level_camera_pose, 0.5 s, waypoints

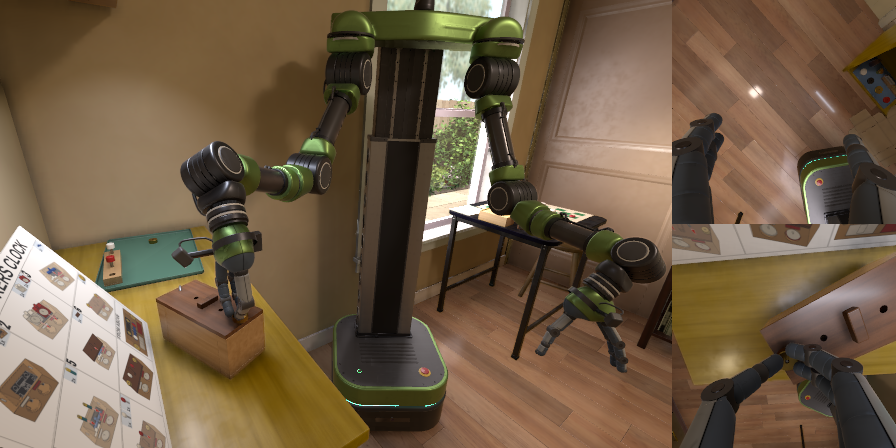R -156 325 454, 0 100 -1, -58 0 81, 6, tips 0 -9 143, 12 10 145, -12 17 146. L 548 492 554, -6 97 -23, -97 0 24, 126, tips 0 75 145, 12 -74 147, -12 -74 147. Base. Camera 1258, 1 34 94, 100 -3 0
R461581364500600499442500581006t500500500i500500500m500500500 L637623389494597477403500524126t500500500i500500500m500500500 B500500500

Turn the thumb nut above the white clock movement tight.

R461581364500600500443500582008t500492502i500507500m500501500 B500500501
